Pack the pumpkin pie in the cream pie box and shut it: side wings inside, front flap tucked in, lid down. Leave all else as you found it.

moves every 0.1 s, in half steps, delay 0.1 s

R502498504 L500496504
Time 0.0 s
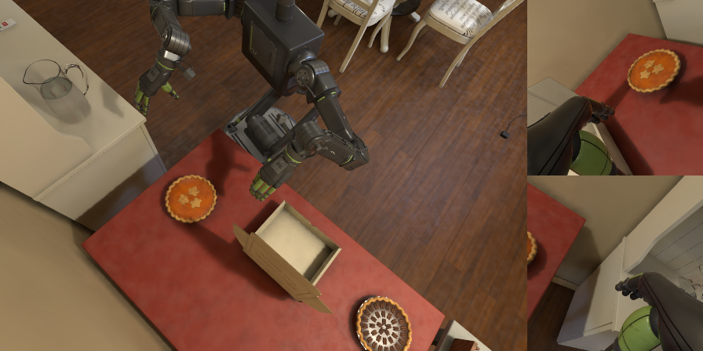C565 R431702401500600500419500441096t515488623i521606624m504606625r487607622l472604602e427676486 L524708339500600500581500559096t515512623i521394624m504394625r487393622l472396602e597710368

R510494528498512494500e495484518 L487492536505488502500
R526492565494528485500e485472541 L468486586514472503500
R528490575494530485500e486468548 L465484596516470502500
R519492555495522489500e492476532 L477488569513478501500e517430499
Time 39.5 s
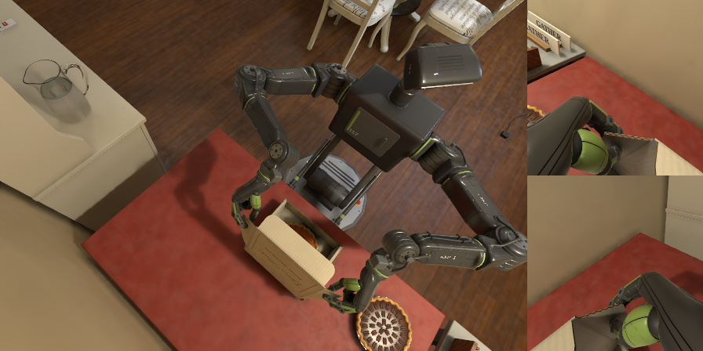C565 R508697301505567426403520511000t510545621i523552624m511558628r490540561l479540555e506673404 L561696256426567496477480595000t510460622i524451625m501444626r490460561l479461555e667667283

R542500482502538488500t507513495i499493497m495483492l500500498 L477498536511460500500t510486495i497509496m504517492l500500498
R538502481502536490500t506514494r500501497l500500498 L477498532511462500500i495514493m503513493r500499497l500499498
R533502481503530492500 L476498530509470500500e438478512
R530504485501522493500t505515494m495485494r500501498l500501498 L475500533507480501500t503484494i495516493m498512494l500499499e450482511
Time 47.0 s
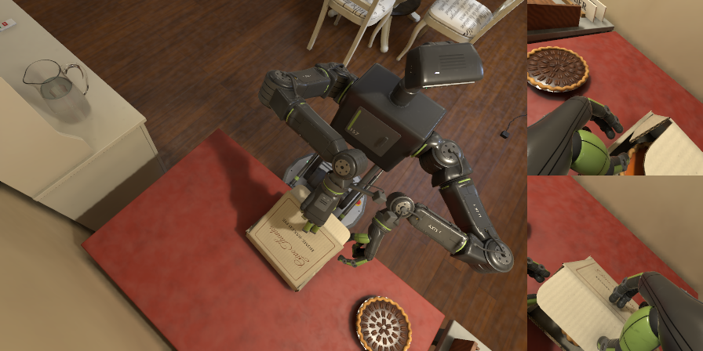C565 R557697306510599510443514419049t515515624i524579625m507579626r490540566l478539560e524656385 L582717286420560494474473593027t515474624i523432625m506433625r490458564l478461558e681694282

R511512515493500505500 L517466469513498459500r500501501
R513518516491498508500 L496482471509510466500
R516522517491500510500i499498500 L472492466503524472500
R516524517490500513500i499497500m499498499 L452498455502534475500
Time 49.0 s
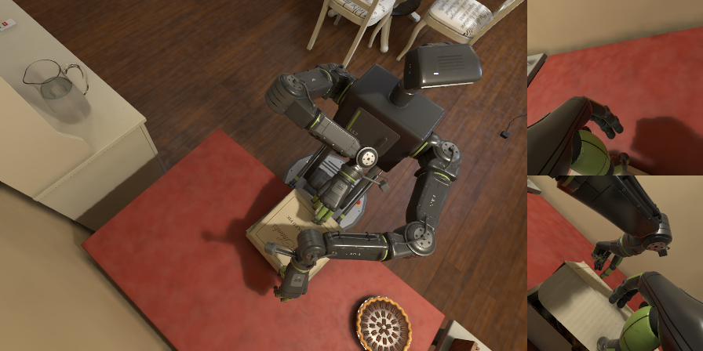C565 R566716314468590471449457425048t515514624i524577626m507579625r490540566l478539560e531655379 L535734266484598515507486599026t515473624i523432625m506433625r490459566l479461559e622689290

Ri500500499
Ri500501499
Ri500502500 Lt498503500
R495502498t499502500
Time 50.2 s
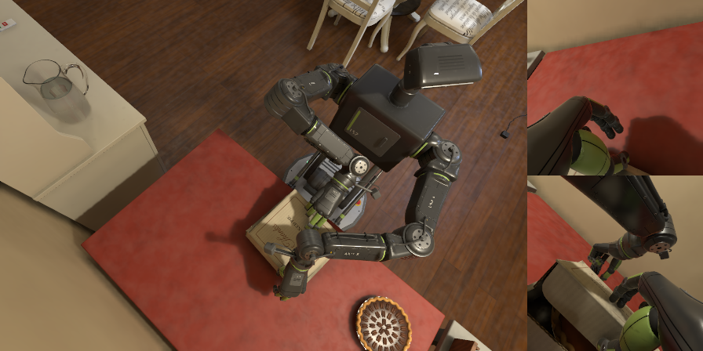C565 R561721310470591472448460425051t515513624i524579625m507579625r490540566l478539560e528658380 L535736266484598515507486599025t516472624i523432625m506433625r490459566l479461559e622690290

R498516501503500497500t500510499i500496500m499497500r500500498l501500498 Lt496506501
R499518503505500496500t500510499r500500497 Lt496506501
R502520504508500492500i500497500m500498500r500500497l501500497
R502516506510500489500i500497500m500498500r500500497 Lt495506500
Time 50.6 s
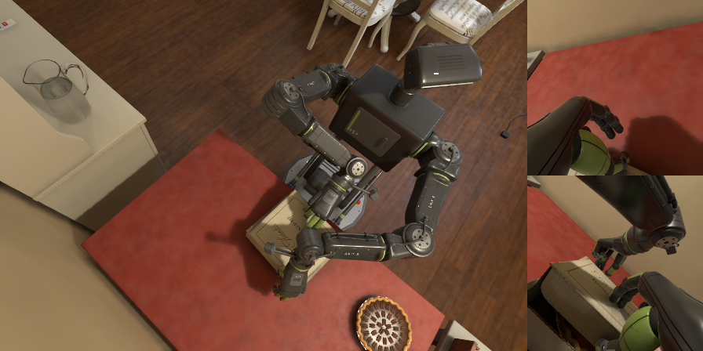C565 R561724310473593475446465423052t516512625i524579625m506578625r490540564l479539558e527660379 L535736266484598515507486599025t516473625i523432625m506433625r490459566l479461559e622690290

R502506506513500485500r500500497l500500498
R502500506518500481500l500501498 Lt495506500
R504496505520500480500i500495500r500501498
R505494507520500480500t500512499m500495499r500501498l500501498 Lt496507500
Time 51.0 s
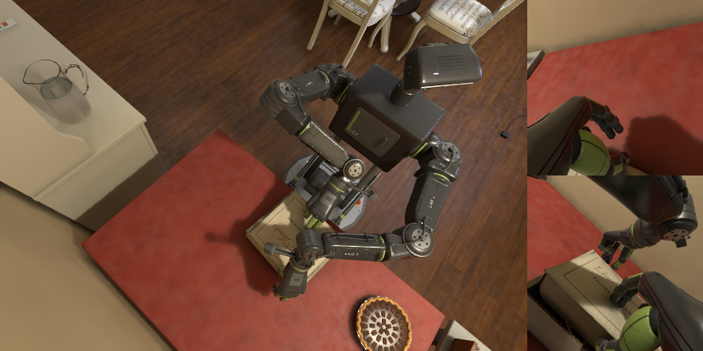C565 R562725311484597484443478421054t516511625i524581625m506580625r490540561l479540555e524661382 L535736266484598515507486599026t515473624i523432625m506433625r490459566l479461559e622690290

R507496506518498481500t500513499i499493500m500494499
R505500507515498485500t500514498i499493499m500494499r500501498
R508508508512500488500t500514498i499492499m500495499l500501499 Lt496506501
R508518508509500490500r500501498l500501498
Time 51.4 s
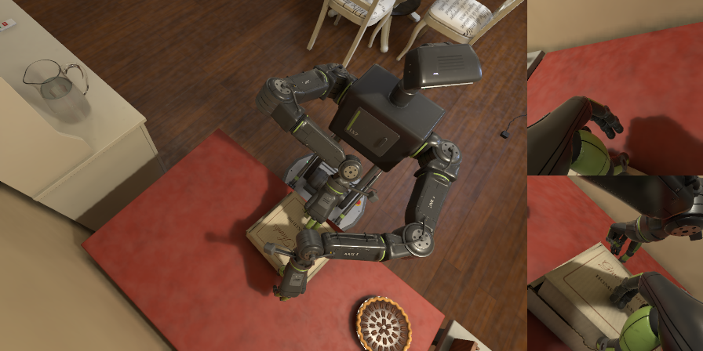C565 R563724312495600495442493419047t516516624i523579625m506576624r490542559l479541553e523662383 L535736266484598515507486599027t515474624i523432625m506433625r490459566l479461559e622690290

R508522508508498492500t499507499i500494499m500499500
R505522507509500492500t499503500i501497500m500502501
R504520505509500492500t499501500i501498500m500500501r499500501l500499501
R503516503509500490500t499497501i500502501m500503501r500500502l501499502
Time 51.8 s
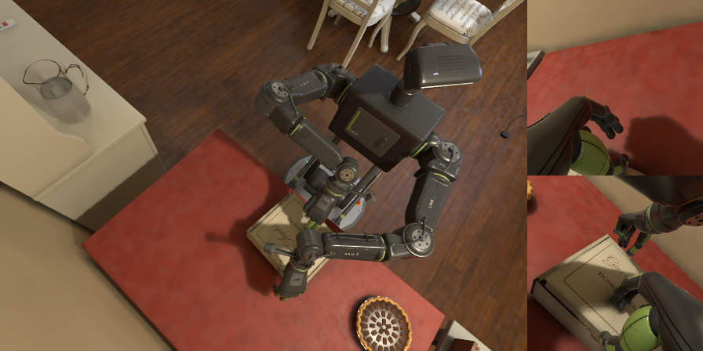C565 R564728313500600500441500419037t516522624i523575625m506574624r490542557l478542552e522664383 L535736267484598515507486599028t513475625i523432625m506433625r490459566l479461559e622690290

R503516503510500489500t500493501i500505501m500505501r500499505l500499504 Lt498503500
R502512504509500490500l500499503 Lt499503500
Rt500496500i501504500r500497504
Ri501505501m500504501r500498503l501498503 Lt499503500
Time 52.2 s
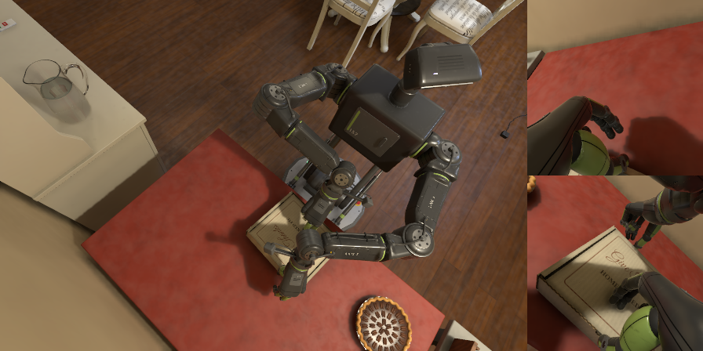C565 R565731313507600506441509419045t515516625i523577625m506577625r490541561l478540555e521667383 L535736267484598515507486599028t514475625i523432625m506433625r490459566l479461559e622690290

Rr500499503
Lt499503501
R502496504501500502500t500489500i501517499m501516500r500501501l500500501 L497488497t499517500i500488500m500488500
R505476507499500503500t500483500i501526498m501526499r500501501l500501501 L490464487t499525499i500482500m500482500
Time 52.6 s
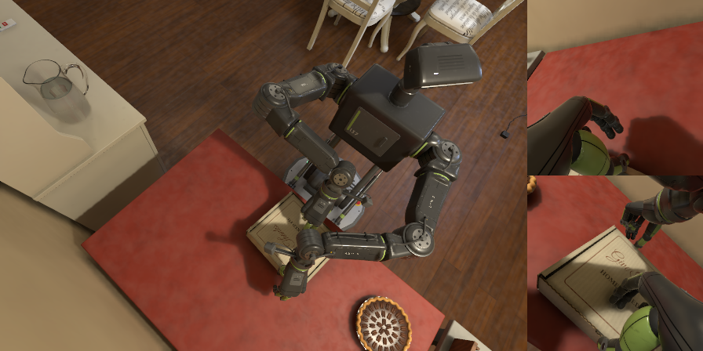C565 R565731314507600506441509419048t515515624i523578626m506578625r490539565l479538558e520667383 L535735267484598515507486599028t514475625i523432625m506432625r490459566l479461559e622690290

R504458509499502503500i501522498m501525498 L491444480t500525498
R501450513499506503500i500505500m500507500 L499440483t501514498
R497454514498508501500i499495501m499496501l500500501 L510446487t501498500
R489456516497510499500m499493501 L518448490t501492501
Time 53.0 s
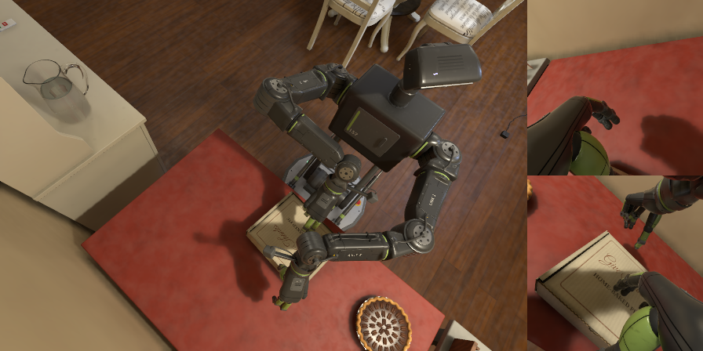C565 R565723315506600505439507421088t515498624i524601625m507602625r490540566l479539559e521663384 L534725263484598515507486599071t514501623i523415625m507415625r490459566l479461559e620685291

R479456522498514496500 L531450491501500502500t501492501e525474487
R469456533499518494500i500499500m500498500 L541452495503500503500e542472482
R460460544498524490500 L555452500506500504500t500498500e555480476
R450460550497528488500 L569454507508500503500
